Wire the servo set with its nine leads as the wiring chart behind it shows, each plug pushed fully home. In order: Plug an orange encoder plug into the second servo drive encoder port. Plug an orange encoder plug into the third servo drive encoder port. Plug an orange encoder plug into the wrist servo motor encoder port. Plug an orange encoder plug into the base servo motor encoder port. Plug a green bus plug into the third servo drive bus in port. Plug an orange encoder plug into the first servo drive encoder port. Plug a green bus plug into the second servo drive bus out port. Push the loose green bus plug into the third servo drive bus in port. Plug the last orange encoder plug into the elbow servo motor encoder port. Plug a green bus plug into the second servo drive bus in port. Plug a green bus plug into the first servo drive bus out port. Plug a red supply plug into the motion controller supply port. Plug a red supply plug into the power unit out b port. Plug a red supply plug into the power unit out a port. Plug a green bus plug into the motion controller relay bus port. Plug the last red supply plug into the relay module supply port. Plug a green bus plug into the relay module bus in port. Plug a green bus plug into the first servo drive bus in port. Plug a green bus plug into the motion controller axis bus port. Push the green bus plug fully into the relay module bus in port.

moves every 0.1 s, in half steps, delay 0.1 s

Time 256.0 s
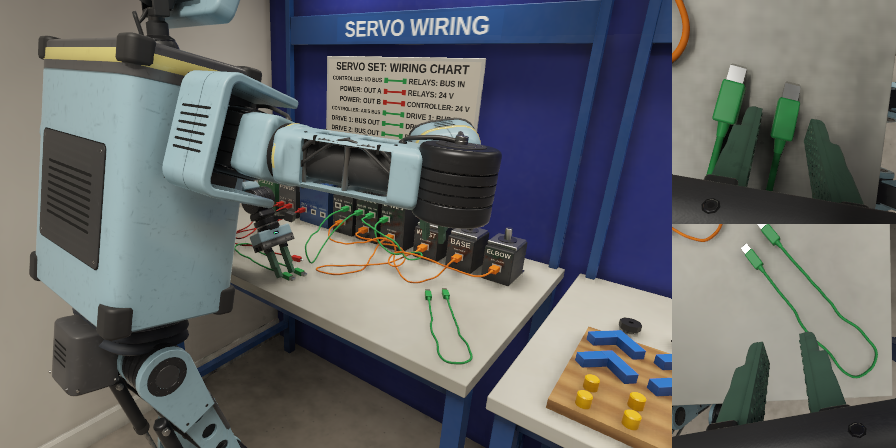C520 R556591474516595527586500448025e539536382 L471640528538587467434500425034e389561581

hold
hold
hold
L500496500
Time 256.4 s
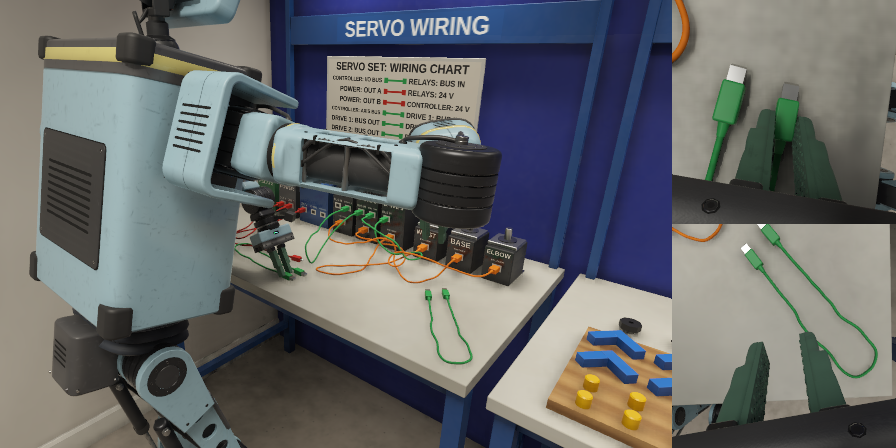C520 R556591474516595527586500448025e539536382 L471640528538586467434500425015e389561581

L499478502e502482507
L499460502e499470510
L496448505
L494444506
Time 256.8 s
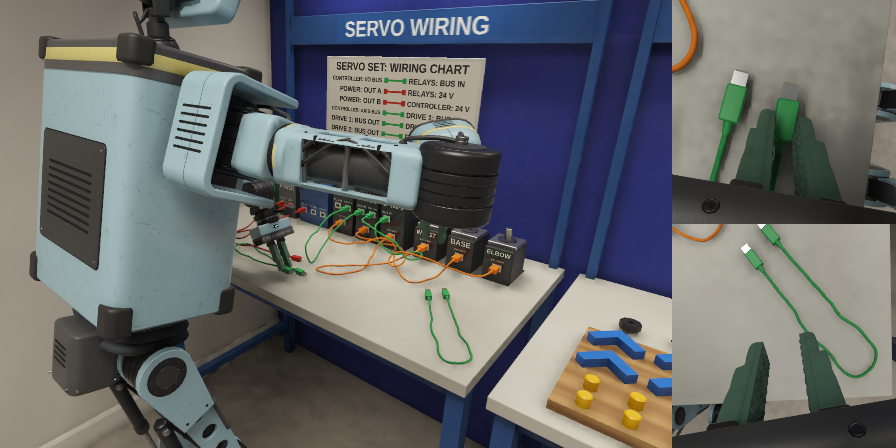C520 R556591474516595527586500448025e539536382 L471635528538586467434500425015e389558582

L495466503
L498490499
hold
hold
L494482523500488500500
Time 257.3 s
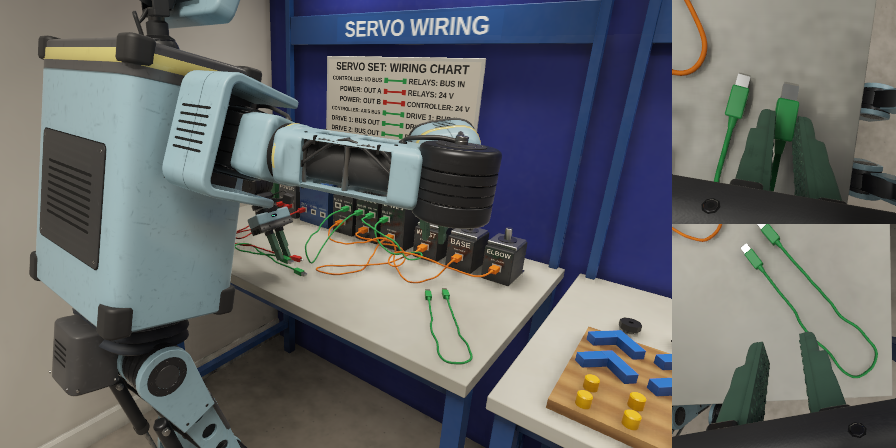C520 R556591474516595527586500448025e539536382 L470628529538587467434500425015e387554584

L486462548500476500500
L478446568500466500500
L473436584499458502500
L473430594499454502500
